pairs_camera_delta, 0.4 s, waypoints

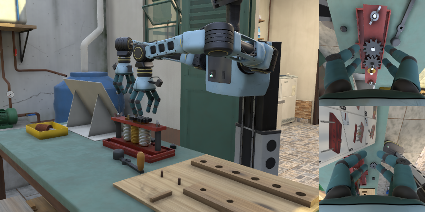R -167 -74 1425, 0 99 15, 73 -10 67, 20, tips 19 -18 131, 19 18 131, -19 18 131, -19 -18 131. L -57 18 1145, -1 99 15, -71 10 -70, 53, tips 18 35 131, 19 -34 131, -19 -35 131, -19 34 131. Base. Camera 363, 0 -99 -15

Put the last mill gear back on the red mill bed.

R: position x=+0 y=+0 z=+1 grip=+1 thumb thumb_x=+0 thumb_y=+0 thumb_z=+0 index index_x=+0 index_y=+0 index_z=+0 middle middle_x=+0 middle_y=+0 middle_z=+0 ring ring_x=+0 ring_y=+0 ring_z=+0 | L: position x=+10 y=-24 z=+84 rotation rx=+0.0 ry=+0.5 rz=+0.0 grip=+4 thumb thumb_x=+0 thumb_y=+2 thumb_z=+0 index index_x=+0 index_y=-3 index_z=+0 middle middle_x=+0 middle_y=-2 middle_z=+0 ring ring_x=+0 ring_y=+3 ring_z=+0 | base forward=+0 left=+0 turn_left=+0.0
